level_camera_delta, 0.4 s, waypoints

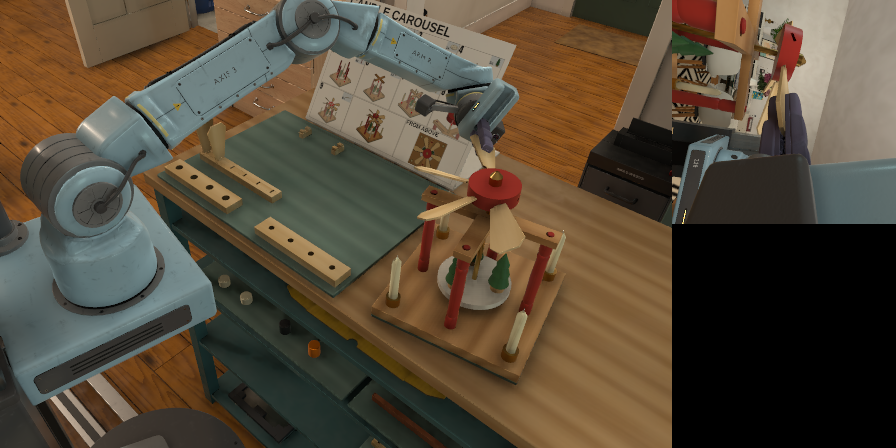R 232 482 742, -6 1 -100, 46 -89 -4, 2. Base. Camera 710, 1 65 76, 100 -1 0

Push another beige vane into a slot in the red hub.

R499500492500500501498
